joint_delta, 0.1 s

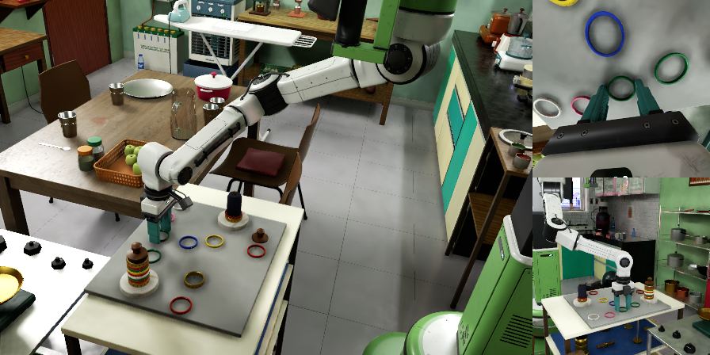R joints 19 63 -107 79 65 -71 70, 843 168 27, 0 0 -100, 1 100 0, 48. Torso joints 519. Base. Camera 335 1036 817, 22 -83 -52, -95 -30 8

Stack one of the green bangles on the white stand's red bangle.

R502505498507503499504497 B500500500
